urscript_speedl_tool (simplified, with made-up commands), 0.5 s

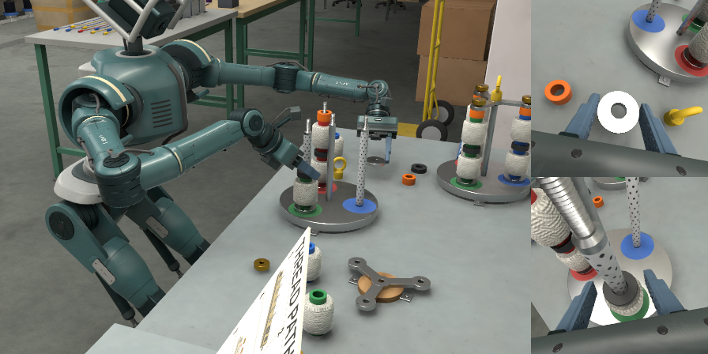R 96 563 1285, 65 67 36, 48 0 -88, 63. L 307 639 1537, -11 67 -73, -99 0 15, 52. Base. Camera 698, 0 41 91, 100 0 0

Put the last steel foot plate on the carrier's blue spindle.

right: speedl(in_tool([-0.059, 0.039, -0.099, -0.01, 0.00, 0.01]), a=5)
right: rq_move(77)
left: speedl(in_tool([0.209, 0.011, -0.092, -0.01, 0.00, 0.01]), a=5)
left: rq_move(157)
set_base([0.000, 0.000, 0.000])
